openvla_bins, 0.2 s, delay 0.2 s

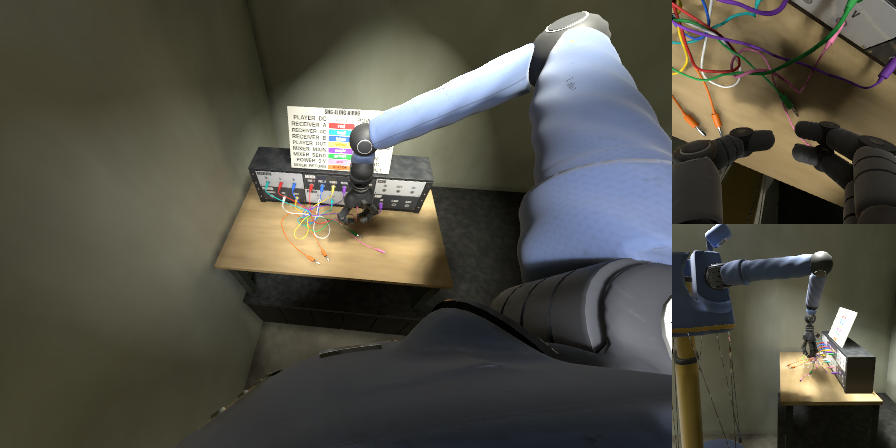R 84 -13 918, 1 62 78, 94 -26 20, 21, tips 0 -22 159, 15 21 160, -15 21 160. Head -19 53. Camera 855, 1 -60 -80

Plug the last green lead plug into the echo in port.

129 132 139 129 107 99 35 128 128 128 128 128 128 128 128 128 128 128
